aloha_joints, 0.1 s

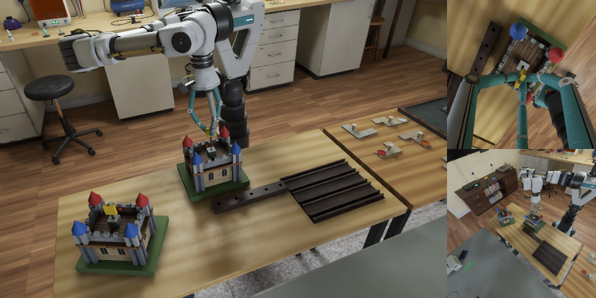R joints 114 80 -93 121 -82 98 50, 390 -323 193, 7 1 -100, -98 16 -7, 3, tips 0 -10 199, 4 5 198, -5 5 198. Torso joints 275. Base. Camera 1082 -665 720, -69 38 -61, 51 86 -4
[1.983, 1.399, -1.632, 2.107, -1.435, 1.707, 0.881, 0.02, 0.000, -0.010, 0.199, 0.004, 0.005, 0.198, -0.005, 0.005, 0.198, 0.275, 0.000, 0.000, 0.000]

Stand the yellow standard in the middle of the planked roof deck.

[1.981, 1.391, -1.631, 2.106, -1.435, 1.705, 0.888, 0.00, 0.000, 0.002, 0.195, -0.006, -0.003, 0.193, 0.005, -0.003, 0.194, 0.275, 0.000, 0.000, 0.000]
